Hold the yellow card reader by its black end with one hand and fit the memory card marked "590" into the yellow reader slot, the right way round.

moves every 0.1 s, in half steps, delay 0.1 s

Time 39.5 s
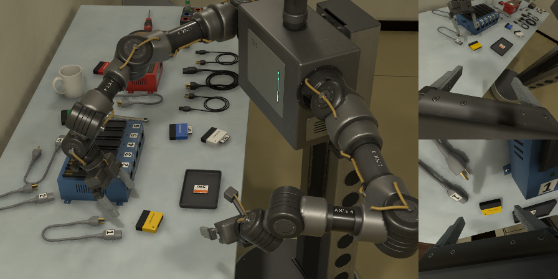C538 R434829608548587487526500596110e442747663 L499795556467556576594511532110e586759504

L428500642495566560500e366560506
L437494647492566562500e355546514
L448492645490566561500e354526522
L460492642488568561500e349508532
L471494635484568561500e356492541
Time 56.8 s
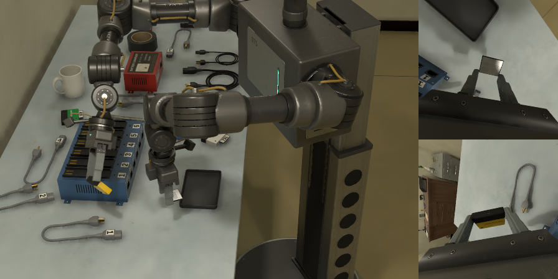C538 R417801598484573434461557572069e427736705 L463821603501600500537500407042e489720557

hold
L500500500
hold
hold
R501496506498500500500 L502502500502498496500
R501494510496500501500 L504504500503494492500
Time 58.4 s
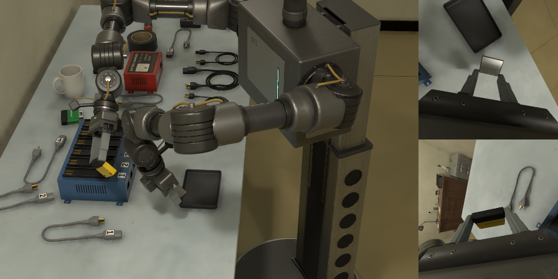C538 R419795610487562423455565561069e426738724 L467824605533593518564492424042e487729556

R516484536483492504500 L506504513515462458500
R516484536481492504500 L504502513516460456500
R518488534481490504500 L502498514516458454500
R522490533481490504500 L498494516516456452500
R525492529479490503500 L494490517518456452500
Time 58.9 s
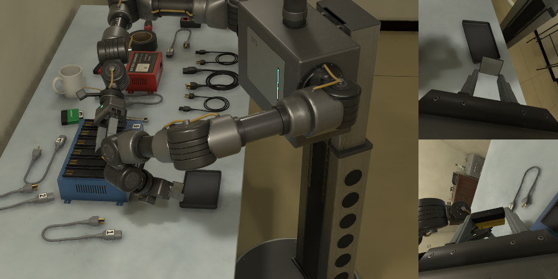C538 R424791620492547412447573544069e430746743 L469825608556567549581468451042e485745559

R525496525479490503500 L490488519518456452500e497540512
R524500521481490504500 L488484519518458454500
R526500515481490504500 L486480516516460454500
R527504511481492504500 L482480514515460458500
R525508509483492504500 L478480513515464460500e516546482
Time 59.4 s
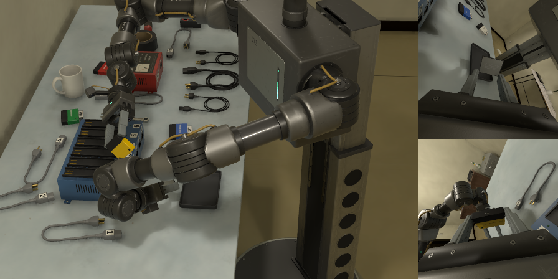C538 R430790625498533406442576528069e434753752 L465821613554537575577442473042e485753561

R524508505485492504500 L478480513515466462500e519546474
R522508503486494502500 L480480514512470467500e522544472
R522508501488496501500 L481482510509476475500e524536473
R518510500492496501500 L483484508508482481500e519528480
R516510500 L485486506e509512491
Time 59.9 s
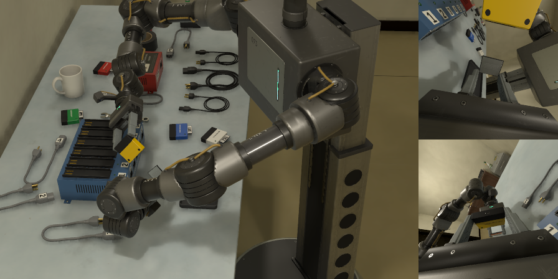C538 R436793626502521402439578515069e437761756 L460816616539514591563424485042e490765555

R512508499 L487490506502496496500e500502502
R512508499 L489490505e495496507
R510508499 L491492505
R508506499 L494492503
R506504499 L496494503
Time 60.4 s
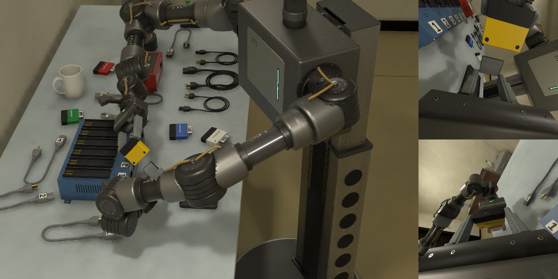C538 R439795626503520402439578514069e437764755 L457813617537511592561422485042e490766555

R504502499e498496498 L498498502
hold
L500500500
hold
L500498500
L498496502498500500500
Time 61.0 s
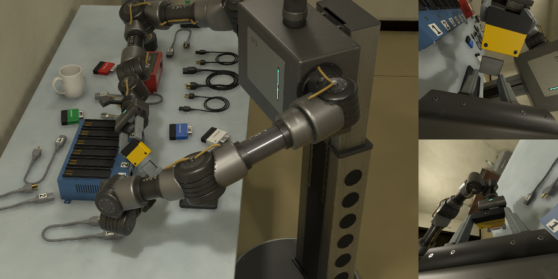C538 R439795626503520402439578514069e437764755 L456813618537511592561422485042e489765556

L496492503498500498500
L493490505499500496500
L493492505
L493492505
L492492503
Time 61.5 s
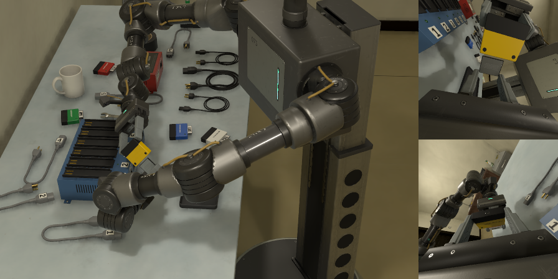C538 R439795626503520402439578514069e437764755 L455811619537512592559421486042e488764558

L492492503
L491492505
L491492505500498500500
L492492503
L492492503
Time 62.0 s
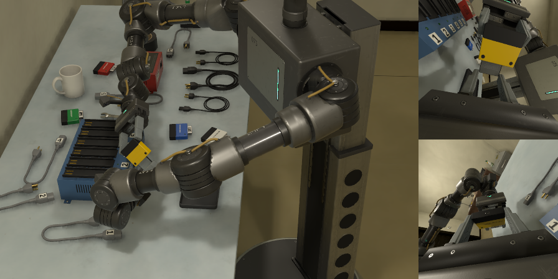C538 R439795626503520402439578514069e437764755 L453809620537512592559421487042e487762559

L492492503
L491494505
L491492505
L491490505
L491490505
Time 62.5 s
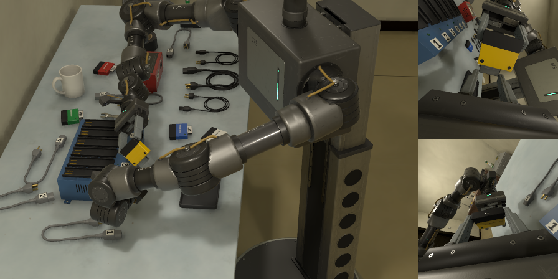C538 R439795626502520402438577514069e437764755 L451808620537512592559421487042e486761561

L489490507
L487488506
L487488506
L487488506
L487486508
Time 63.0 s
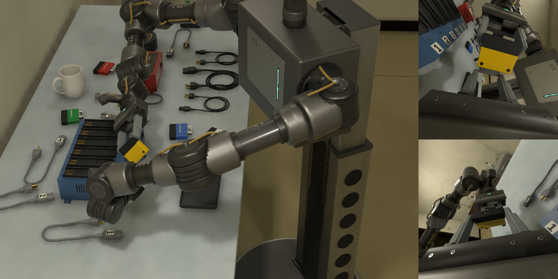C538 R438794627501519402438577514069e437764756 L449806621537513592559421487042e485760563

L487484508
L487486508
R502500500500500500500 L502500500500500500500
L504502499502498500500
hold
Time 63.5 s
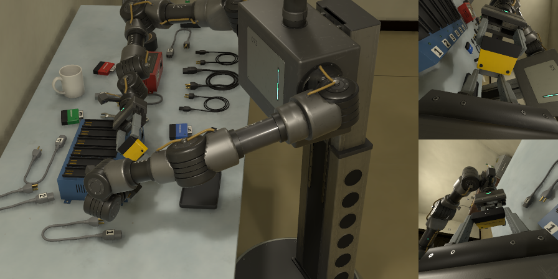C538 R438794627501519402438577514069e438764756 L448805622538513592560421487042e485759564

L500500498
hold
hold
L502500500500498498500
L504502499
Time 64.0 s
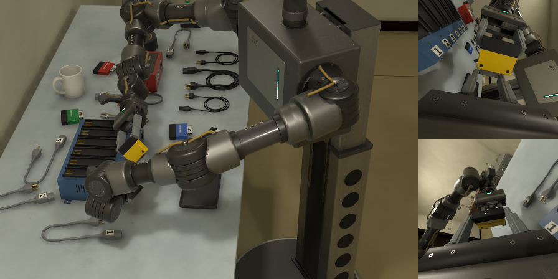C538 R438794627501519402438577514069e438764756 L448805622537512592560421487042e485760563

hold
R498498500
hold
hold
L502500498500502500520
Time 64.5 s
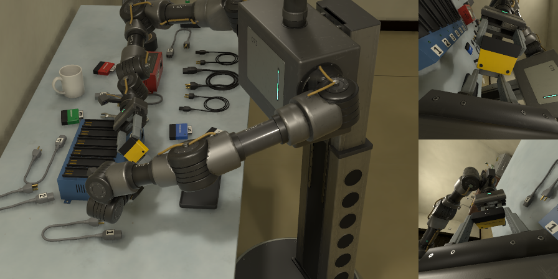C538 R438794627501519402439578514069e437764756 L448806622536512592559421487042e485760563

hold
hold
hold
hold
hold
L500500498
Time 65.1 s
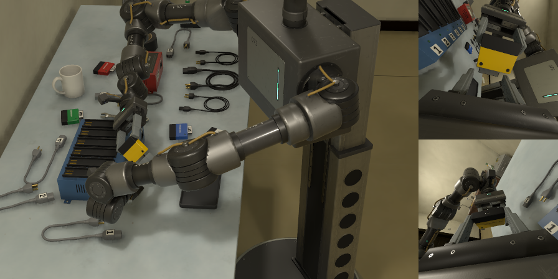C538 R437794627501519402438577515069e438764756 L448806621537512592559421486062e485760563

L499500490
L500502482
L501502472
R502500500502500498500 L503502462
R500502504509502493500 L506502448
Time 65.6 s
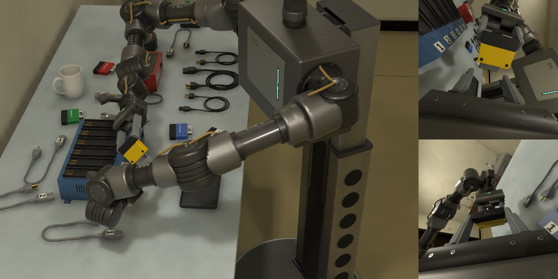C538 R437794627501519402438577515069e438764756 L448806617537512592559421486062e486759562

R499504506513504490500 L516502435
R501504506516506488500 L525500425
R501506504518506486500 L534498418e534484434
R500508504522506483500 L545496413e537478426
R502508502529506479500 L553496414e541476432
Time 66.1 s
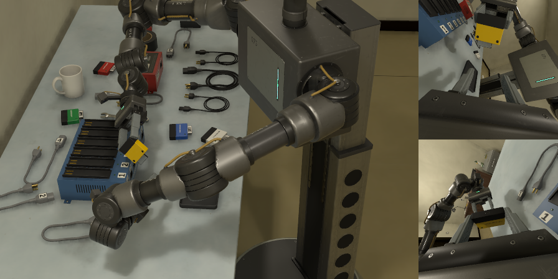C538 R437796628499532405448581528069e436759756 L454806598537512592559421486062e491756550

R502510502533508474500 L554494418e543474433
R500514498538512472500 L551494432e545478443
R499516492540514469500 L545494445
R502518484545514465500 L535496458
R503524478549514462500 L526496469
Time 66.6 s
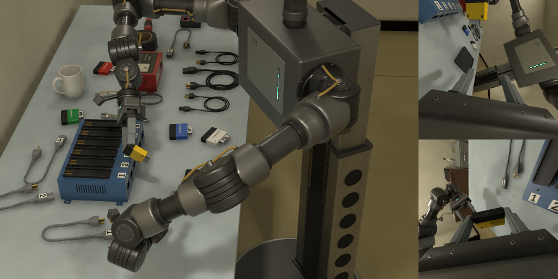C538 R438799627503560420473577557069e431746746 L467805580537512592559421487062e501750534

R504528470551514462500e479438380 L517498480
R507532461551514460500e486448367
R508534455551516462500 L502500498
R508540451551516462500
R510544451547514463500
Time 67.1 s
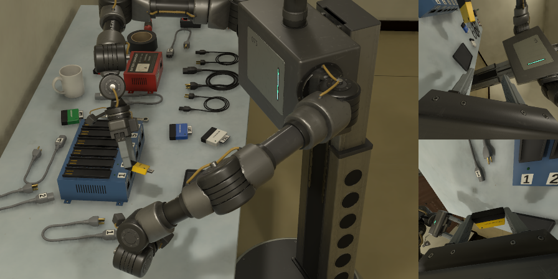C538 R439807618521586453505547588069e426733715 L470804577537512592559421486062e504748531

R512550451543512465500
R511552459540512471500
R511554463535510474500
R510556471529508479500
R509556477518506486500
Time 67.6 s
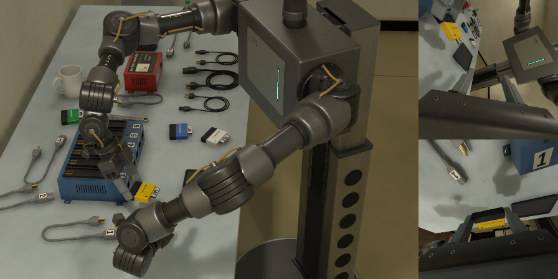C538 R442823606545588484524505597069e436739673 L470804577537512592559421486062e504748531

R506554485509504493500
R505552493
R504550499
R504544502
R503536504
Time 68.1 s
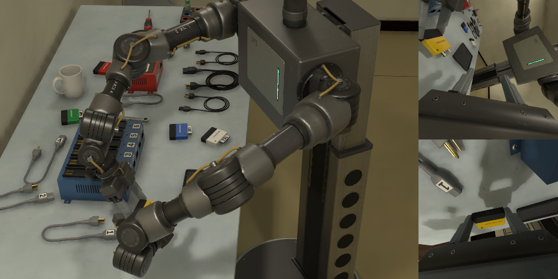C538 R444835604548587487526500597069e441747665 L470804577537512592559421486062e504748531

R503530504500500500500
R503526506
R503522506
R501520504
R500520502
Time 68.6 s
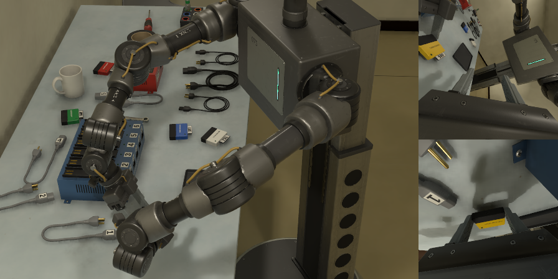C538 R444843605548587487526500597069e441753665 L470804577537512592559421486062e504748531

R500518500
R500514500
R502508500
R500504500
hold
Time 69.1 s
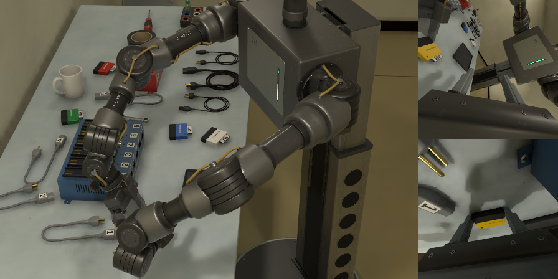C538 R444846605548587487526500597069e442756664 L470804577537512592559421486062e504748531

hold
hold
R500500500500500500519
hold
hold
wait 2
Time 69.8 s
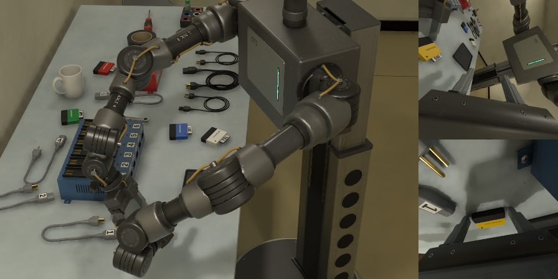C538 R444846605548587487526500597088e443756664 L470804577537512592559421486062e504748531

hold
R500496502
R496488503
R490472503
R483456504
R477446505
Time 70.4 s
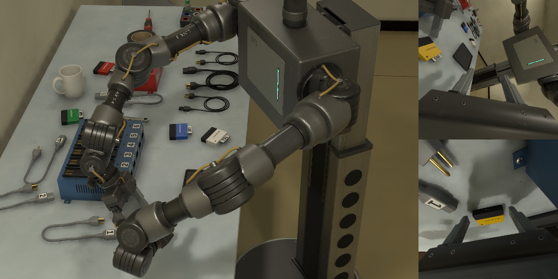C538 R442841606548587487526500597088e441752665 L470804577537512592559421486062e504748531

R475440509
R475442509
R477446507
R483458504
R490472503
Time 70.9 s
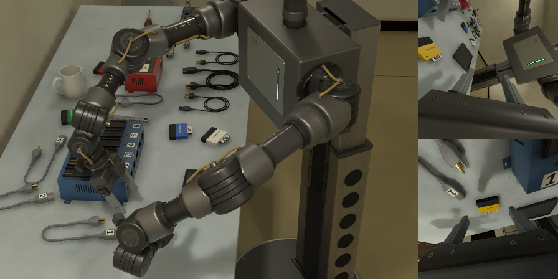C538 R436827608547587487526501597088e440742667 L470804577537512592559421486062e504748531

R496486501
hold
hold
hold
hold
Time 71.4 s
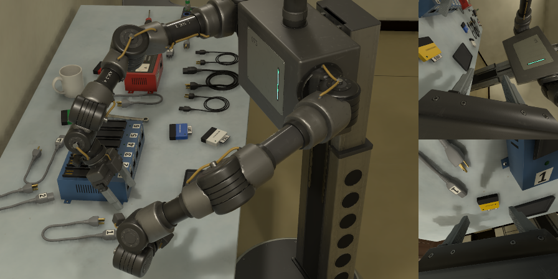C538 R436825608548587487526500597088e440741666 L470804577537512592559421486062e504748531

hold
hold
hold
hold
hold
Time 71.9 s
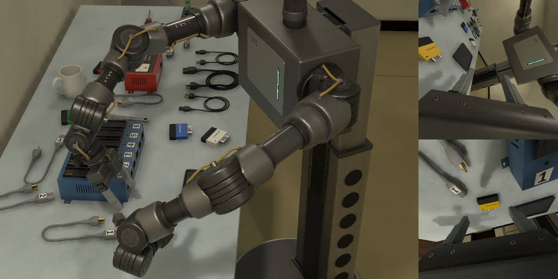C538 R436825608548587487526500597088e440741666 L470804577537512592559421486062e504748531

done
